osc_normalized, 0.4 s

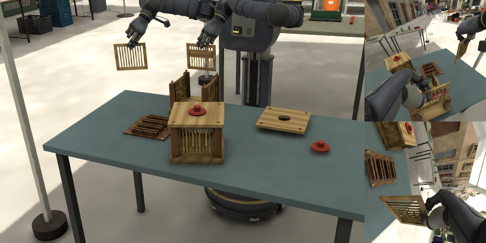R 556 -376 319, 39 -50 -77, 84 53 9, 1, tips 15 38 124, 24 53 126, 7 55 125, -10 42 58, -21 41 53. L 362 -112 298, 4 -45 -89, -100 -8 0, 3, tips 15 -37 125, 24 -55 125, 6 -54 126, -10 -42 58, -22 -41 53. Base. Camera 1951 721 783, -77 -46 -44, -50 87 -5

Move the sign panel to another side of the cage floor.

[0.000, 0.000, 0.000, 0.000, 0.000, 0.000, 0.99, 0.000, 0.000, 0.000, 0.000, 0.000, 0.000, 0.000, 0.000, 0.000, 0.000, 0.000, 0.000, 0.000, 0.000, 0.000, 0.022, 0.001, -0.088, 0.000, 0.000, 0.000, 1.00, 0.000, 0.000, 0.000, 0.000, 0.000, 0.000, 0.000, 0.000, 0.000, 0.000, 0.000, 0.000, 0.000, 0.000, 0.000, 0.000, 0.000, 0.000]
